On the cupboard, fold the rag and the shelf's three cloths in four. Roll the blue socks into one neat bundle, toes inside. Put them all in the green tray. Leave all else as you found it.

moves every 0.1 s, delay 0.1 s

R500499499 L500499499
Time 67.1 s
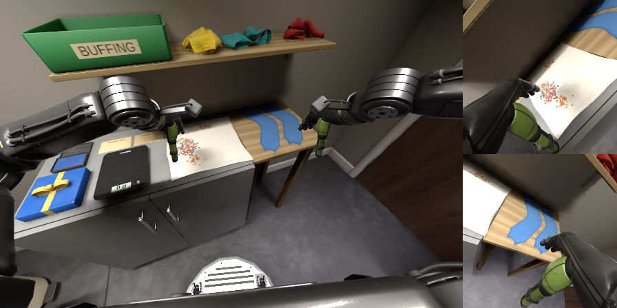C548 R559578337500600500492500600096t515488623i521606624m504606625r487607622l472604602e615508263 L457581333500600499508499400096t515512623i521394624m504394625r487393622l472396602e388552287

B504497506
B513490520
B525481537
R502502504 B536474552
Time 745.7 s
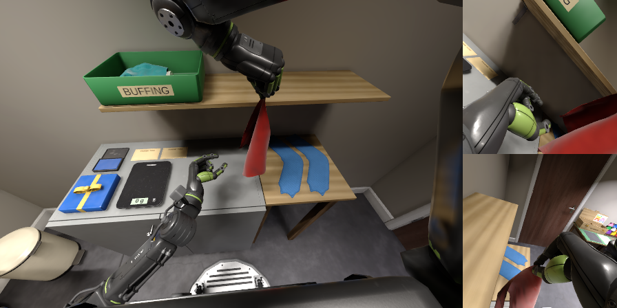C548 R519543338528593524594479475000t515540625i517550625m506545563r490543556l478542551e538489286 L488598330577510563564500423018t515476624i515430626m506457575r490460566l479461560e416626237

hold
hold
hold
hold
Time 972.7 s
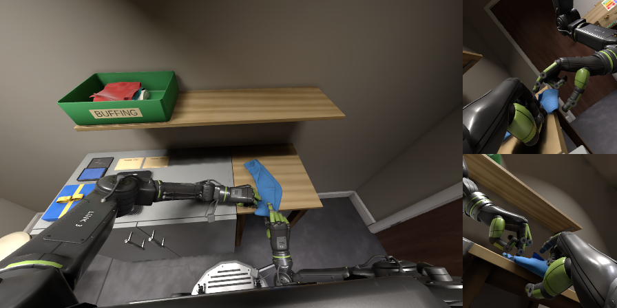C548 R541655310490532594504406533045t515506624i515587625m507544574r490540566l479539559e602614252 L530655315567574496426567504000t521456580i518458622m506457574r490460566l478462560e428590295

R500499504
R500499501
Li499501499
Li499500499
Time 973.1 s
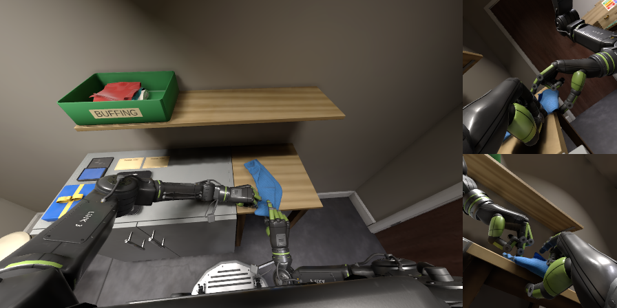C548 R541655313490532594504406533044t515506624i515587625m507544574r490540566l479539559e602614253 L530655315567574496426567504000t521456580i518458622m506457574r490460566l478462560e428590295

Rt500505500i500495500r500500499 Li499500500
Rt500503500i500497500r500500501
Rt500504500i500496500r500500499
Rr500500501 Li500502499
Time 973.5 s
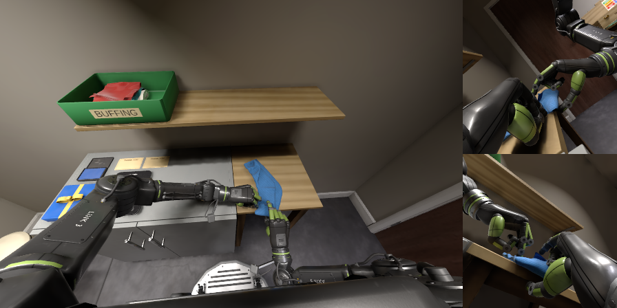C548 R541655313490532594504406533038t515510624i515583626m507544574r490540566l479539559e602614253 L529656316567574496426567504000t521456580i518457623m506457574r490460566l478462560e428590295

Rt500504500i500496500r500500499
Rr500500501 Li499501499
R499500498t500503500i500496500r500501500 Li500502499
Rt500503500i500497500r500500501 Li499501499
Ri500496500r500500499 Li500502499
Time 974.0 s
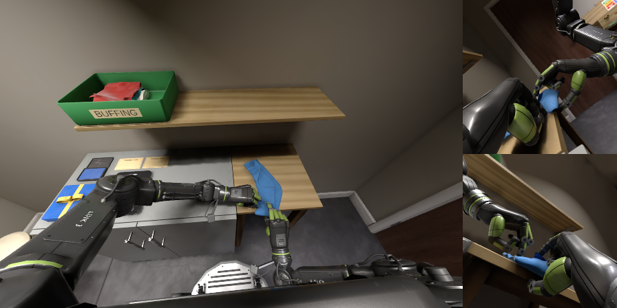C548 R540655312490532594504406533032t515514624i515579626m507544574r490540566l479539559e602614253 L530656316567574496426567504000t521456580i518457622m506457574r490460566l478462560e428590295

Rt501507499i501492499m500500498r500500497l500501498
R499500498t500501500i500498500m499500500r499500500l501500500 Li500503499
Rt500505500i500495500m499500500r499500500
R499500498i499499500m500500502r500500502l500500501 Li500504498
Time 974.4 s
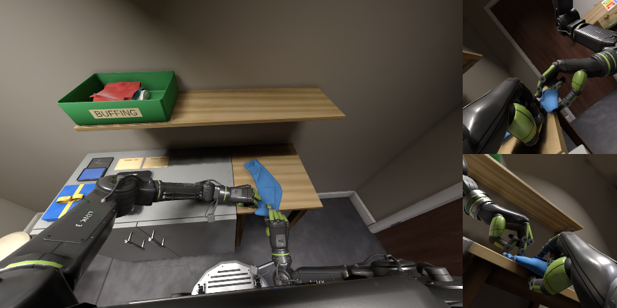C548 R540655312490532594504406533025t515518624i516573625m506544573r490540564l479539558e601615253 L530656315567574496426567504000t521456580i518457622m506457574r490460566l478462560e428590295

R500500498t500504500i500496500m500500501
R500501498t500504500i500497500
R499501498t500504500i500495500
R499500498t500504500 Li500504498
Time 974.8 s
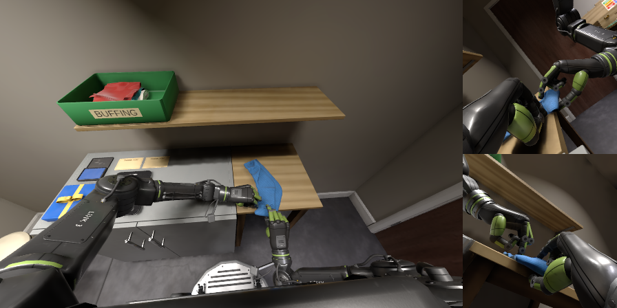C548 R540656312490532594504406533018t515523624i515570625m506543574r490540566l478539559e601615252 L530656316567574496426567504000t521456580i518457622m506457574r490460566l478462560e428590295

R499500498t500504500i500495500
R499501498t500504500e498501503 Li501505498
R499502498t500504500i500495500
R499501498t500504500
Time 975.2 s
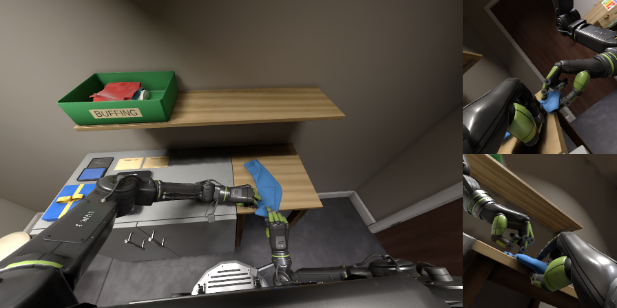C548 R540657311490532594504406533011t515528624i515565626m506543574r490540566l478539559e601615253 L530655316567574496426567504000t521456580i518458622m506457574r490460566l478462560e428590295

Rt500501500i500498500
Rt500505499i501494498m500500499r500500499 Li501505497
Rt501509498i502489497m500500497r500500497l501500497
Rt501510497i502488496 Li501506497
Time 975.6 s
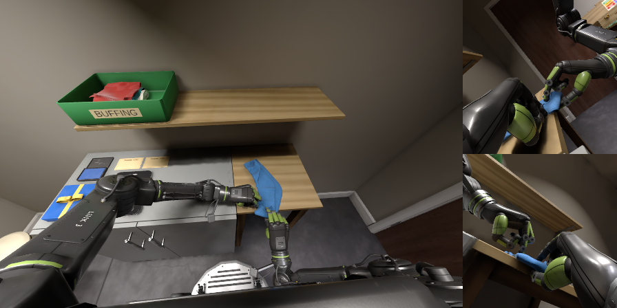C548 R540657311490532594504406533005t515532624i516561625m506544573r490540566l478539559e600615253 L530655316567574496426567504000t521456580i519458622m506457574r490460566l478462560e428590295

Rm500500497r500500497
Rt500505499i501492498m500500497r500500497l501500498
Ri501491498m500500497l501500498
R500498498t500505498i501490497m500500497r500500497l500500498
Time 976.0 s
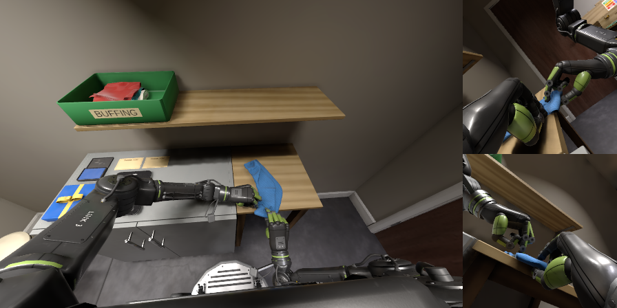C548 R540657311490532594504406533000t516536623i516559625m506544569r490540562l479539556e600615253 L530655316567574496426567504000t521456580i519459622m506457574r490460566l478462560e428590295

R500497498t500507498i501489496m500500497l500500498
Rm500500497r500501497l500500498
Rm500500497l500501498
Ri502490497m500500497r500501498
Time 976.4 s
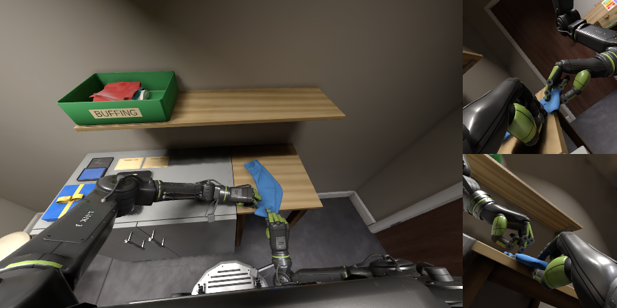C548 R540656311490532594504406533000t515537623i516558625m506544566r490540559l479540553e601615253 L530655316567574496426567504000t521456580i519459622m506457574r490460566l478462560e428590295

Rm500501498r500501498l500501499
Rl500501499 Li500505498
Ri501489496m500501499r500501499
Rr499501499l500501499
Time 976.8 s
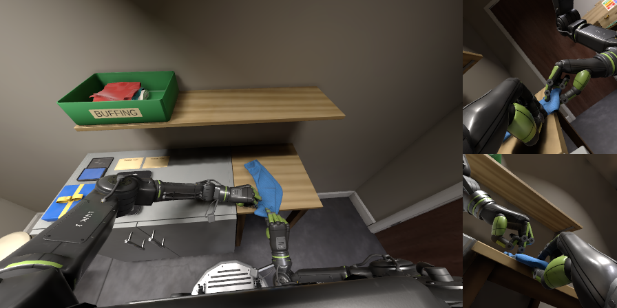C548 R540656311490532594504406533000t516537623i516558625m506545563r490542557l478541551e601615253 L530655315567574496426567504000t521456580i518459622m506457574r490460566l478462560e428590295

Rr499502499 Li501504497
Li500504498
Li500502499
Li499502499
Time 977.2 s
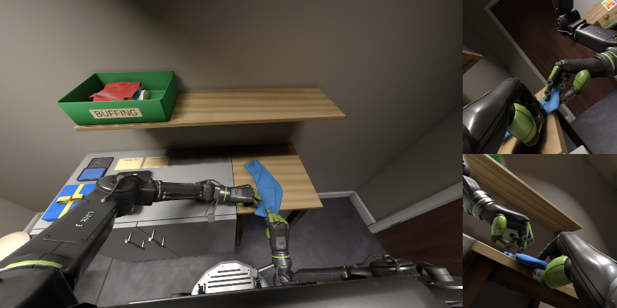C548 R540656311490532594504406533000t515537623i516558625m506545563r490543556l478542551e601615253 L530655315567574496426567504000t521456580i518459622m506457574r490460566l478462560e428590295

L498500499
L498499499i499501499
L497497499i499500500
L495494499i499501499
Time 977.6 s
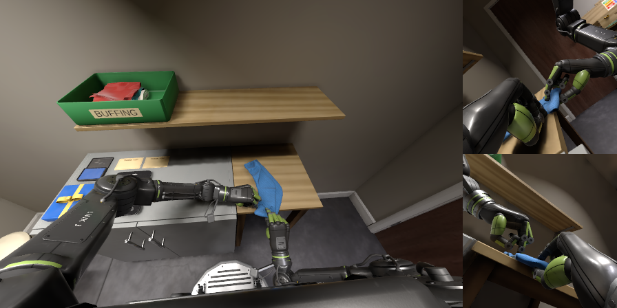C548 R540656311490532594504406533000t515537623i516558625m506545563r490543556l478542551e601615253 L529655315567574496426567504000t521456580i518458622m506457574r490460566l478462560e428590295

L494492500i499500500
Rt501507498 L494492500i499497501
L493492499i499496502
R499499499 L493491499
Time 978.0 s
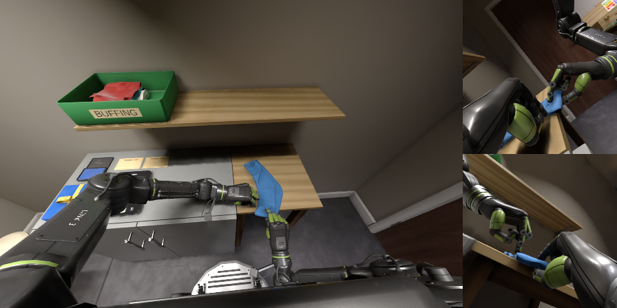C548 R540656310490532594504406533000t515537623i516558625m506545563r490543556l478542551e601615252 L527653316567574496426567504000t521456580i518457622m506457574r490460566l478462560e425588295

R499498499 L493491499i500498501
R499497499498500500500 L493493500i500498501
R500496499496501500500 L494494500
R500495499495501500500 L494493501
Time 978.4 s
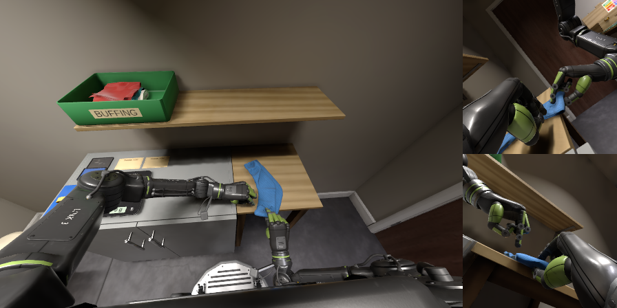C548 R540656310490533594504406534000t515537623i516558625m506545563r490543556l478542551e602615252 L524650316567574497426567504000t521456580i518453624m506457574r490460566l478462560e421586295

R499494499494500501500 L493493501
R500494499493501501500 L492494501
R500494500492501501500 L492494502
R499494500492501501500 L493494503
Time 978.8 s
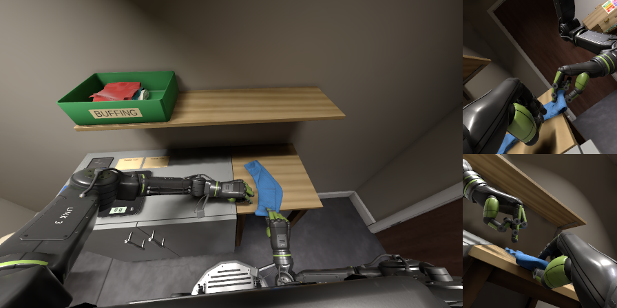C548 R540654310491544590506411544000t515537623i516557625m506545563r490543556l478542551e605612252 L521647317567574496426567504000t521456580i518453624m506457574r490460566l478462560e419583295

R499494500492501501500 L494494502
R500494500491501501500 L494495501
R500494501489501502500 L496496501
R500494503488501502500 L498497500
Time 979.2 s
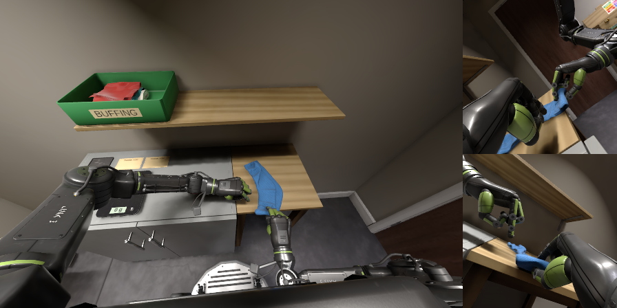C548 R540653310492554584508417555000t515537623i516557625m506545563r490543556l478542551e608610252 L519645318567574496426567504000t521456580i518453624m506457574r490460566l478462560e417581295

R500494503486501502500 L499498500
R501494504485501502500
R501494505485501503500e509489508
R501494505485501503500e508489510 L499499499
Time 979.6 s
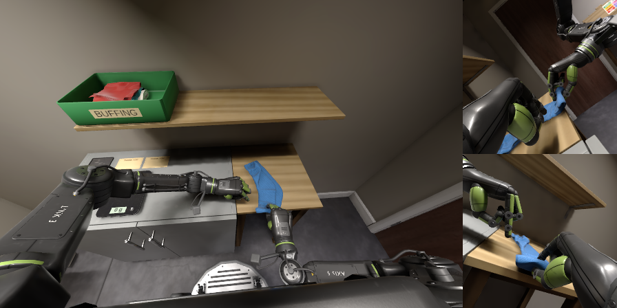C548 R541651312491572568513433573000t515536623i516557625m506545563r490543556l478542551e612605253 L518645318567574496426567504000t521456580i518453624m506457574r490460566l478462560e416581295

R501495505484501503500
R500495505483501503500
R500495506483501503500
R501495506483501503500
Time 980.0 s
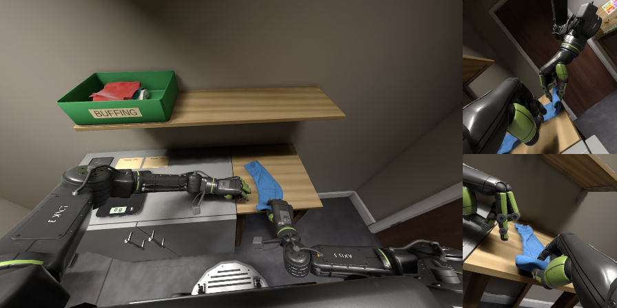C548 R541650314488587548517454587000t515536623i516557625m506545563r490543556l478542551e616600257 L518644318567574496426567504000t521456580i518453624m506457574r490460566l478462560e416581295

R501496505483501503500
R501497505483501503500
R501497505484501503500
R501498504485501503500
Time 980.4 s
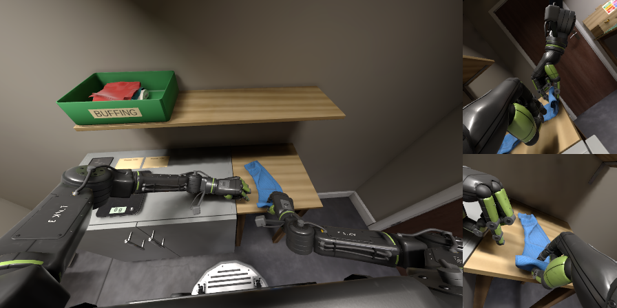C548 R542649316484595525520478596000t515536623i516556624m506545562r490543556l478542551e618596261 L518644318567574496426567504000t521456580i518453624m506457574r490460566l478462560e416581295

R501499504485500503500
R501499505485500503500
R501499505485501503500e501489514
R501500504484501503500
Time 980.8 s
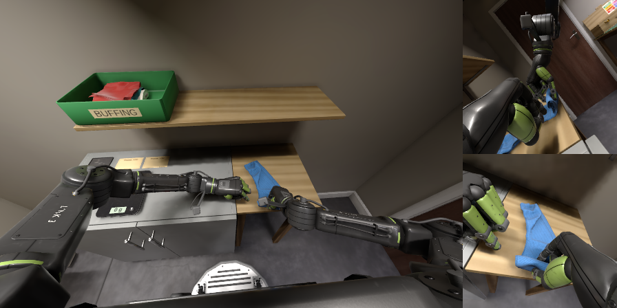C548 R542649317480598505521499598000t515536624i516556624m506545562r490543556l478542551e619591266 L518644318567574496426567504000t521456580i518453624m506457574r490460566l478462560e416581295

R502500505483501503500
R501500505483501504500
R501500505483501504500
R501501505483500504500
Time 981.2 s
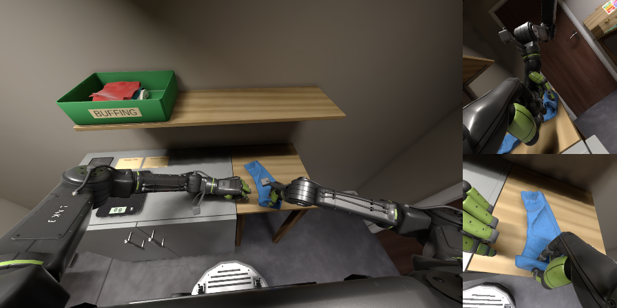C548 R542649319474595482522524594000t515535624i516556624m506545562r490543556l478542551e619587271 L518644318567574496426567504000t521456580i518453624m506457574r490460566l478462560e416581295

R501501505484500504500
R501501504484501503500
R501501504484501503500
R501501504485501504500
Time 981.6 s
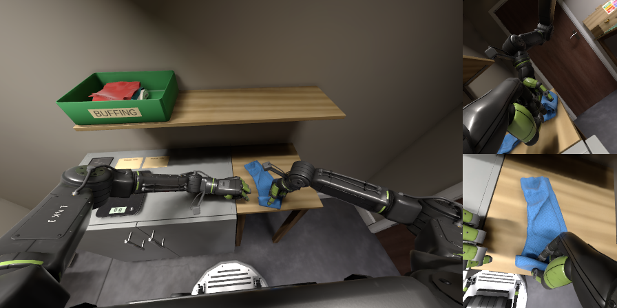C548 R543650320468584456520552583000t515535624i516556624m506545562r490543556l478542551e617586276 L518644318567574496426567504000t521456580i518453624m506457574r490460566l478462560e416581295

R502501504486501503500
R501502503487501503500
R500501503489500503500
R500501502490500502500
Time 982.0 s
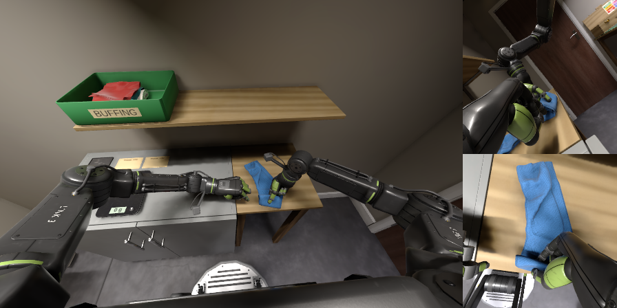C548 R543650321462571440518569570000t515535624i516556624m506545562r490543556l478542551e613587280 L518644318567574496426567504000t521456580i518453624m506457574r490460566l478462560e416580295

R501501501492501501500
R500500501494501501500
R500499501495500501500
hold
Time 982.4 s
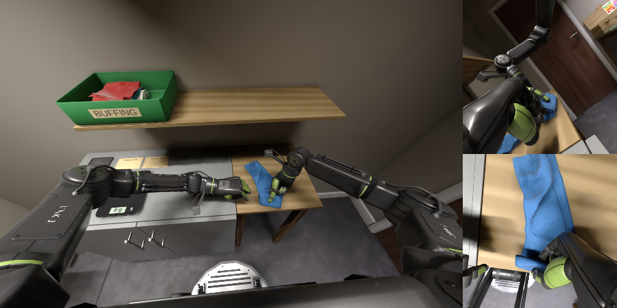C548 R544650322460562432516577561000t515535624i516556624m506545562r490543556l478542551e610588282 L518644318567574496426567504000t521456580i518453624m506457574r490460566l478462560e416580295

R499500499499500500500
hold
hold
hold
R500499499499500500500
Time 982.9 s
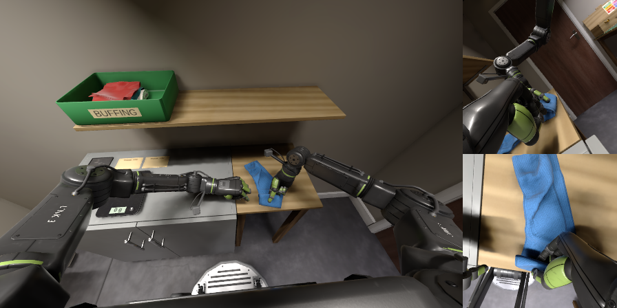C548 R544650322460561431516578560000t515535624i516556624m506545562r490543556l478542551e610588283 L518644318567574496426567504000t521456580i518453624m506457574r490460566l478462560e416580295

R500500499
R499501500499499500500
R499502499498499500500
R499502499498499501500
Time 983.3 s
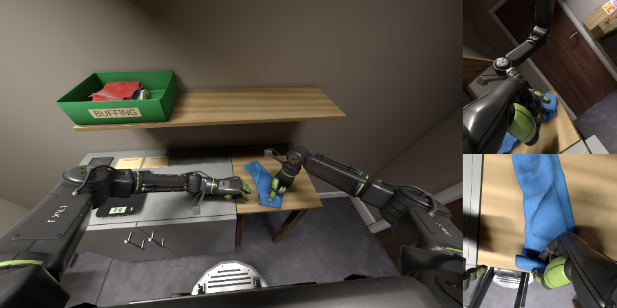C548 R544651322461559430515580558000t515535624i516555624m506545562r490543556l478542551e609589284 L518644318567574496426567504000t521456580i518453624m506457574r490460566l478462560e416580295

R500501499 L500499499
R500500497499500500500 L501499498
R499500496 L503498498
R499500494500499500500 L507497497
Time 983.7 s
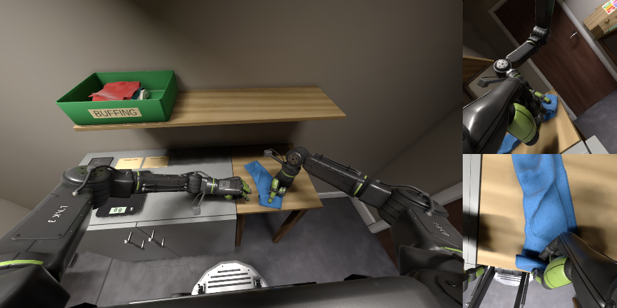C548 R544652322460557428514581557000t515535624i516555624m506545562r490543556l478542551e608589284 L518644318567574496426567504000t521456580i518453624m506457574r490460566l478462560e416581295

R499499493 L510497496
R500499491500499500500t501509497 L512497495
R500499491500499500500 L513496494
R499499491500499500500 L513496494
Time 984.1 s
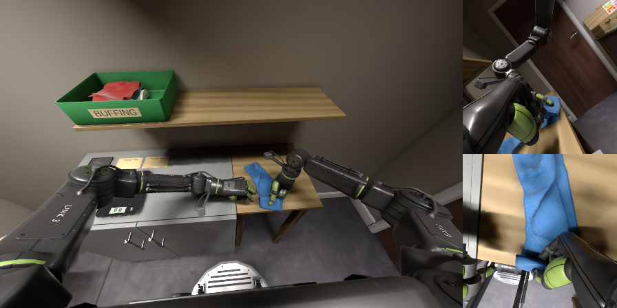C548 R544652319462557428513581557000t515535624i516555624m506545562r490543556l478542551e609589283 L523643316567574496426567504000t521456580i518453624m506457574r490460566l478462560e418581295

R498499490500499500500 L513496494
R498499491500499500500 L512497495
R499499492 L510497496
R500499494500499500500 L507497497
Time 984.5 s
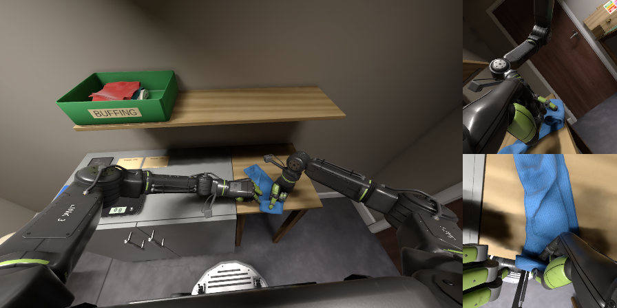C548 R543652315462557427513581557000t515535624i516555624m506545562r490543556l478542551e611589281 L529642315567574496426567504000t521456580i518453624m506457574r490460566l478462560e421582296

R500499496 L504498497
hold
L500499499
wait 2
R499499498e500497502
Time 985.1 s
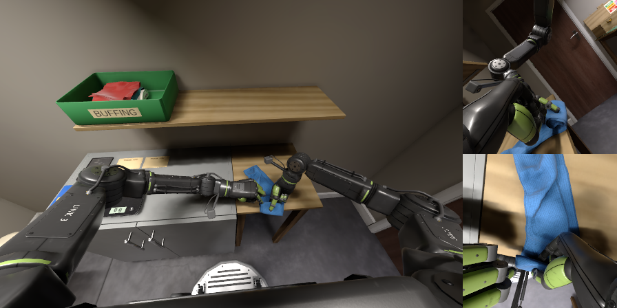C548 R544652314463557427512581557000t515535624i516555624m506545562r490543556l478542551e611589280 L531642314567574496426567504000t521456580i518453624m506457574r490460566l478462560e423583297

R499499497 L500500498
R499498495 L501501496
R499498494 L502501495
R499499495 L502501496
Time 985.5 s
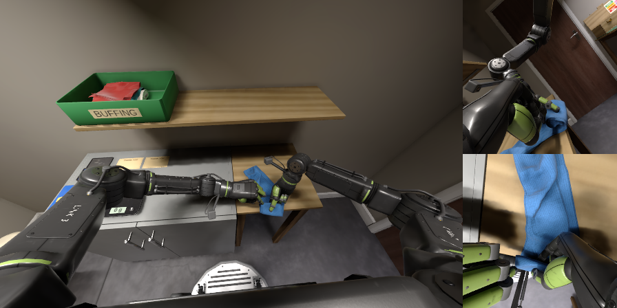C548 R544652313463557427512581557000t515535624i516555624m506545562r490543556l478542551e612588280 L531643313567574496426567504000t521456580i518453624m506457574r490460566l478462560e423583296

R499499496 L502502496
L501503497
L501503497
L500503499
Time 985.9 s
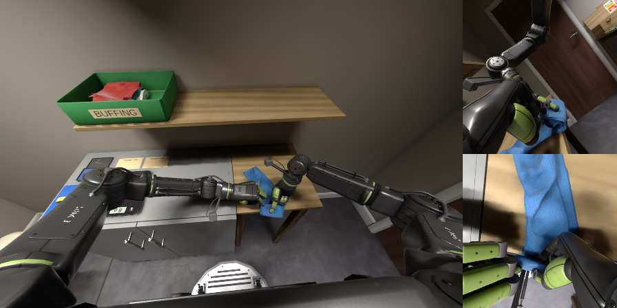C548 R543652312463557427512581557000t515535624i516555624m506545562r490543556l478542551e612588280 L533644312567574496426567504000t521456580i518453624m506457574r490460566l478462560e424585296

L500503500
L500504501
L499505502
L499506502
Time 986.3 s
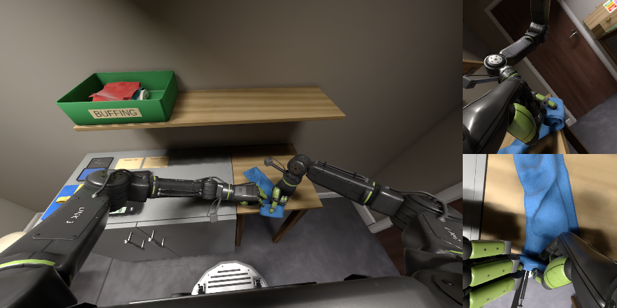C548 R543652312463557427512581557000t515535624i516555624m506545562r490543556l478542551e613588280 L533646312567574496426567504000t521456580i518453624m506457574r490460566l478462560e425586296

R499497498i501492498 L499505502
R499496497t501506498i501496499m500500502r500499502l500499501 L499505502
R499496497t500498500i499504500m500499506r500498505l501498506 L499505501
R499496497t500493501i499510501m500497508r501496507 L499505501
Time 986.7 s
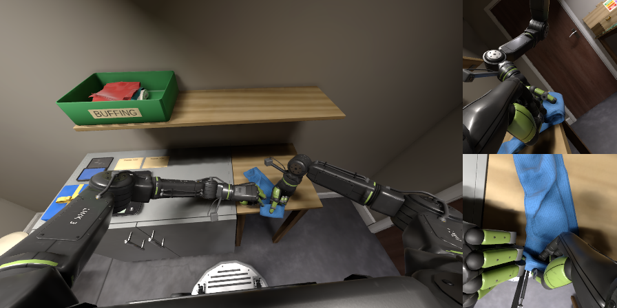C548 R543652312463557427512581557001t515535624i516556625m506545562r490543556l478542551e613588279 L533648314567574496426567504000t521456580i518453624m506457574r490460566l478462560e426587296

R499496497i499509501m500499508r500498507l501498506 L499505501
R499497498t499492500i499510500l500499504 L499504501
R499497498t500495500i500505500m500500502r500501503l500500502 L499502500
Ri500504500m500500502l500500501
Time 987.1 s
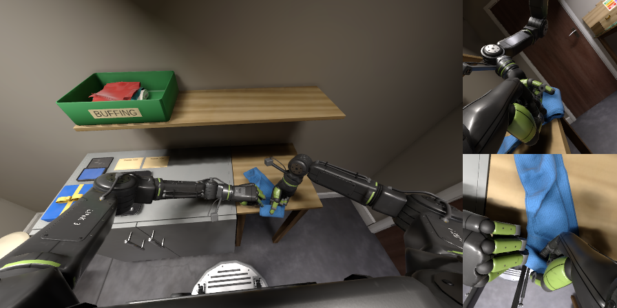C548 R543651311463557427512581557012t515527624i515566625m506543572r490540564l479539558e613588279 L533651315567574496426567504000t521456580i518453624m506457574r490460566l478462560e428589295

Rr500500501
R499499499
Ri499502500
hold
R499499500
R500499501i499502501
R501499502
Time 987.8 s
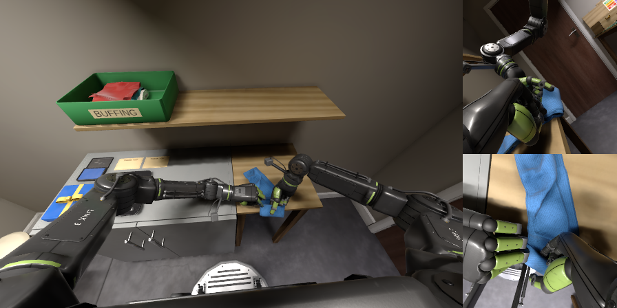C548 R543650311463557427512581557016t515524624i515568625m506543574r490540566l478539559e613588279 L533652315567574496426567504000t521456580i518453624m506457574r490460566l478462560e428589295

R501499504
R501499505501500499500
R501499506i500503500
R502499506502501500500
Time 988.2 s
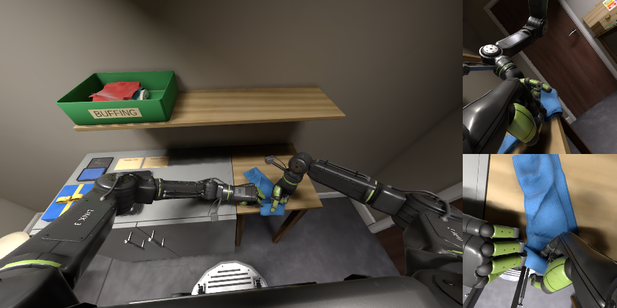C548 R544650313463558427512581558016t515524624i515569626m506543574r490540566l478539559e613588280 L533652315567574496426567504000t521456580i518453624m506457574r490460566l478462560e428589295

R502499507
R502499507502500500500
R502498507
R502498506502500499500
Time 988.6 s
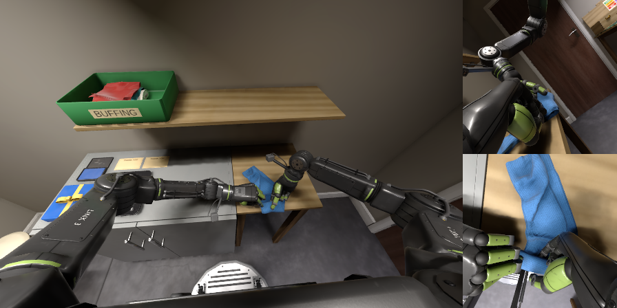C548 R545650316463559429513580559017t515524624i515569625m506543574r490540566l478539559e613587281 L533652315567574496426567504000t521456580i518453624m506457574r490460566l478462560e428589295

R502498506502500499500
R502498505503501500500
R502498504503501500500t500499500i500503500
R501495502504500500500
